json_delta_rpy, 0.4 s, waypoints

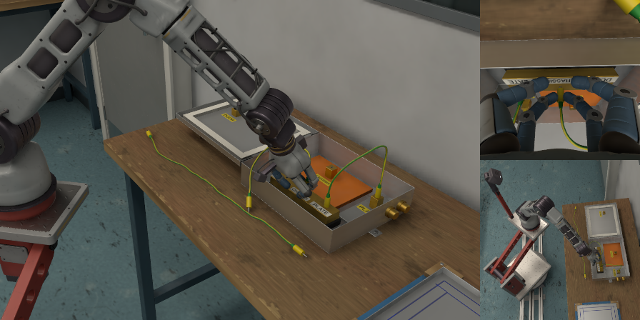R 377 -659 61, 31 -30 -90, 70 71 1, 30, tips 18 -22 130, 18 23 131, -18 12 147, -18 -11 147. Base. Camera -618 -659 758, 84 12 -54, 15 -99 2

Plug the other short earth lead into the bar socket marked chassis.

{"arm": {"position": {"x": 0.2, "y": 0.6, "z": -3.0}, "rotation": {"roll": 0.3, "pitch": 0.1, "yaw": 0.0}, "thumb": {"thumb_x": 0.0, "thumb_y": -0.3, "thumb_z": -0.3}, "index": {"index_x": 0.0, "index_y": -0.6, "index_z": 0.5}, "middle": {"middle_x": 0.0, "middle_y": 11.7, "middle_z": -0.4}, "ring": {"ring_x": 0.0, "ring_y": -12.5, "ring_z": -0.3}}, "base": {"forward": 0.1, "left": 0.1, "turn_left": 0.0}}
